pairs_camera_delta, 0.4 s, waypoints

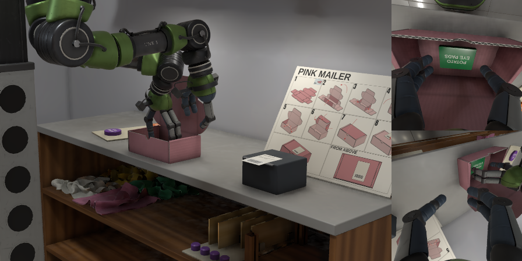R 4 -38 1693, -10 68 73, -55 -65 53, 39, tips 0 -29 146, 12 28 147, -12 28 147. L -99 21 1882, 7 96 27, -66 -16 74, 90, tips 0 54 145, 12 -53 146, -12 -53 147. Base. Camera 476, 0 -98 -21

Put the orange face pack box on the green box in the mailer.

R: position x=-1 y=+1 z=+0 rotation rx=-0.1 ry=+0.3 rz=-0.3 grip=-1 thumb thumb_x=+0 thumb_y=+0 thumb_z=+0 index index_x=+0 index_y=+0 index_z=+0 middle middle_x=+0 middle_y=-1 middle_z=-1 | L: position x=-61 y=-71 z=+50 rotation rx=+0.0 ry=+0.1 rz=-0.1 grip=+1 thumb thumb_x=+0 thumb_y=+0 thumb_z=+0 index index_x=+0 index_y=+0 index_z=+0 middle middle_x=+0 middle_y=+0 middle_z=+0 | base forward=+0 left=+0 turn_left=+0.0
